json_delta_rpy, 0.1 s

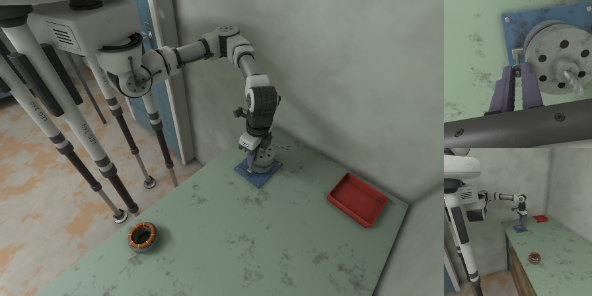R 655 30 106, 1 0 -100, 22 98 1, 10. Base. Camera 751 -406 624, -29 61 -74, 90 44 1

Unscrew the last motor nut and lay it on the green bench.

{"arm": {"rotation": {"roll": 0.0, "pitch": 0.0, "yaw": 12.2}, "grip": 0.05}}
